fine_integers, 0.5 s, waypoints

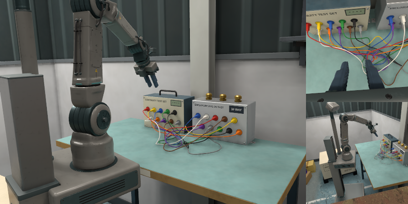R 499 187 302, 49 11 -86, 21 -98 0, 30. Base. Camera -335 -818 450, 63 76 -18, 77 -64 -4
49870,18675,30155,-29597,-3122,-8005,2973,0,0,0

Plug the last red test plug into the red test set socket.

47675,11382,31955,-29668,-3110,-7807,2973,-2,0,5
